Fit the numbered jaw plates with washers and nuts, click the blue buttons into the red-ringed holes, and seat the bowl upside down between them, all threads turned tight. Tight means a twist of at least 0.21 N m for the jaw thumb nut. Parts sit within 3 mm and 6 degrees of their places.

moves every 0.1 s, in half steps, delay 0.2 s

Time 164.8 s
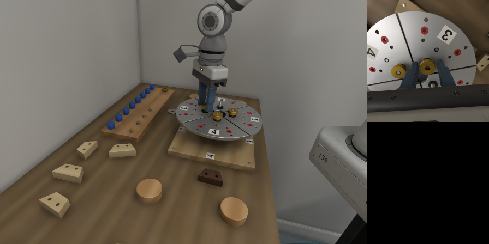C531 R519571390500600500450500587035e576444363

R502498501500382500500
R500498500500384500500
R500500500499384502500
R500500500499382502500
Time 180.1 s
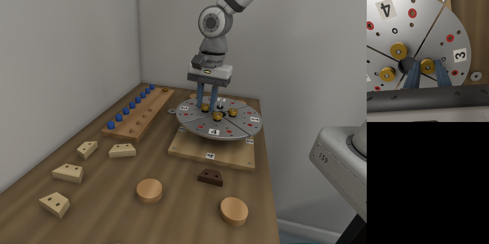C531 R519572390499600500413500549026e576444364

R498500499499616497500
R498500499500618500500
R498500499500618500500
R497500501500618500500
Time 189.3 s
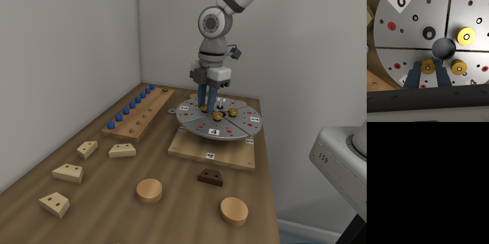C531 R519572390500600500561500421026e576445364

hold
hold
R500500500500502500512
hold
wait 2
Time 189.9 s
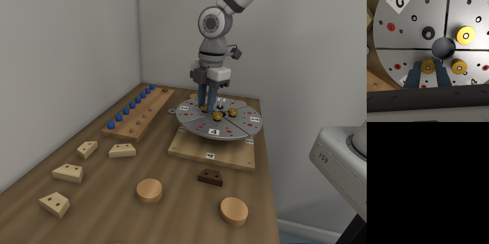C531 R519572390500600500560500420026e576445364

hold
hold
R499490502
R499476502
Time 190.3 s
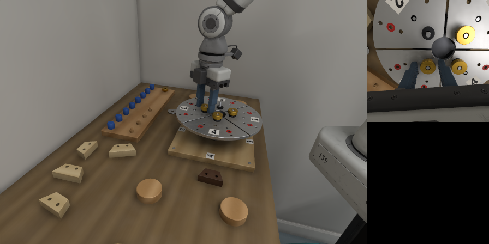C531 R519572390500600500560500420038e575445364

R494466513500490500500
R487468532500474500500
R477480556500456500500
R466494578500438500500
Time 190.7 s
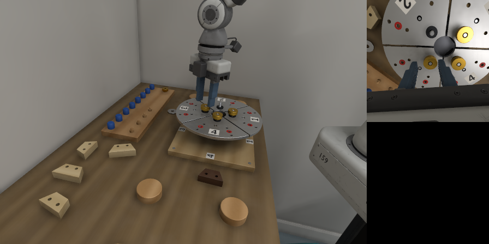C531 R517566393500600500567500425038e578443364

R461504593500426500500
R458510599500422500500
R458512599500420500500
R459516597500420500500
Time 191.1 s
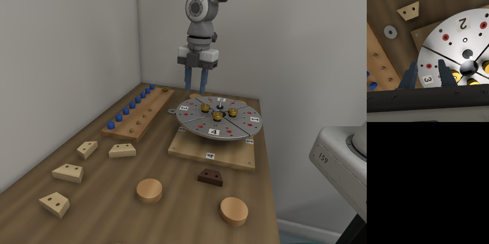C531 R509566412500600500595500469038e571450374

R459520597502420501500
R459522597502422501500
R460522595502422501500
R460524595499422502500
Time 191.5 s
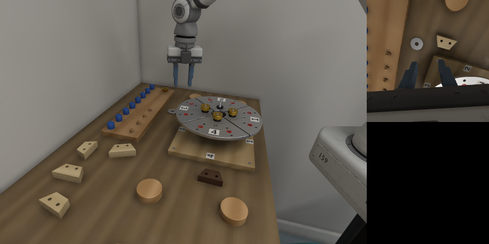C531 R501569431500600500598500521038e564459383

R460526595499422502500
R459526597502422501500
R461524593502424501500
R462524587502428501500
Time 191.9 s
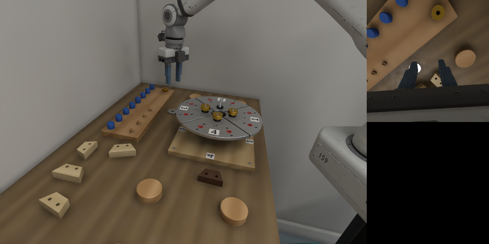C531 R492575452500600499570501572038e557475396

R470528571502442501500
R480532544502464501500
R489528521502482501500
R496518510
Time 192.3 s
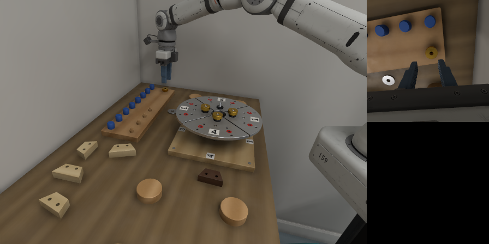C531 R485581469501600499529500596038e551497407

R499508502
R500504500
hold
hold
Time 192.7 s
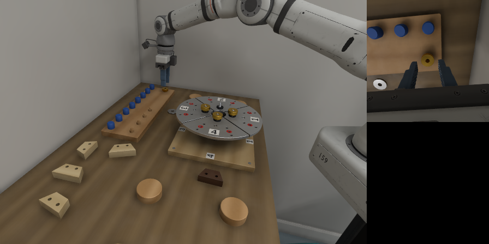C531 R484584470500600500524500597038e549503409

hold
R501512498
R501526498
R500530500
R500526500
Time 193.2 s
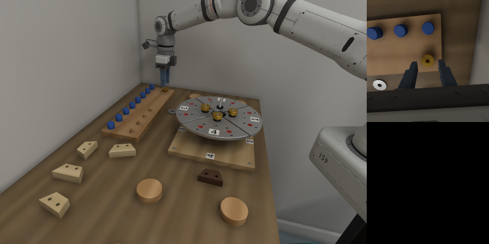C531 R484585470500600500524500597038e549504409

R500518500
R500512500
R500506500
hold
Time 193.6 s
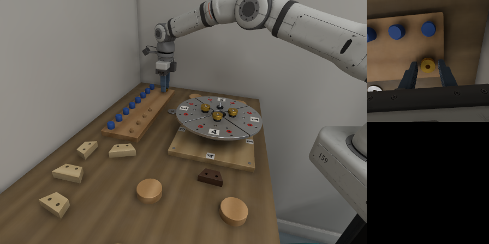C531 R484591470500600500524500597038e549506409

hold
R500500500500500500462
hold
hold
hold
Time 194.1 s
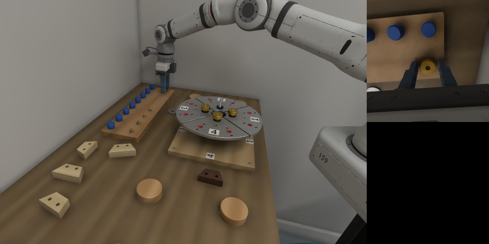C531 R484592470500600500524500597038e549507409

hold
hold
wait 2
R500482500
R502462497
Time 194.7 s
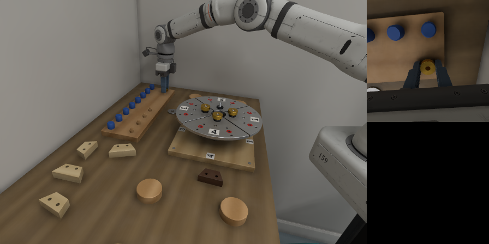C531 R484592470500600500524500597027e549507409

R513448482
R524444465
R537448440
R549456420
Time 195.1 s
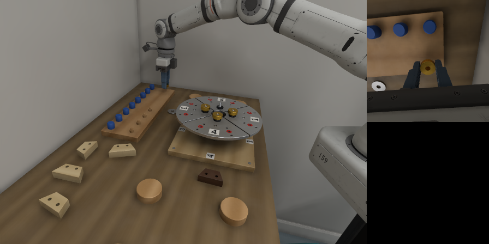C531 R485586469500600500524500597027e550500408

R555462412
R556464413
R556464413
R556464413
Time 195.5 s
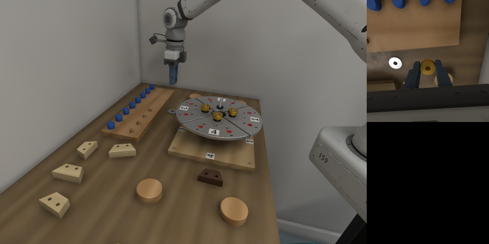C531 R495576453500600501524499597027e557476398

R555464412
R555466412
R558472411
R558478411
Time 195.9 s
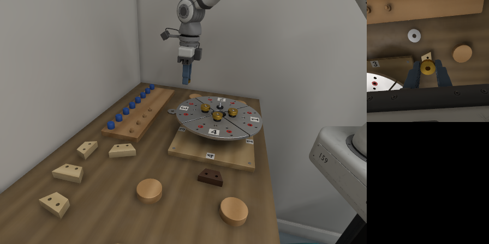C531 R507568434500600501524499597027e567458386

R557486408
R556492410
R554496416
R548500426
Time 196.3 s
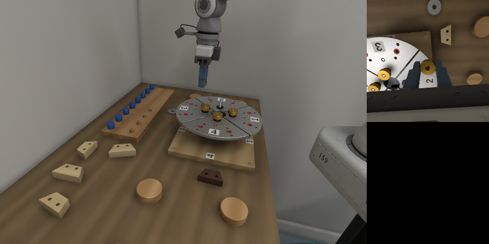C531 R520563415500600501524500597027e578446373

R534508446
R520516468
R508518486
R502512497
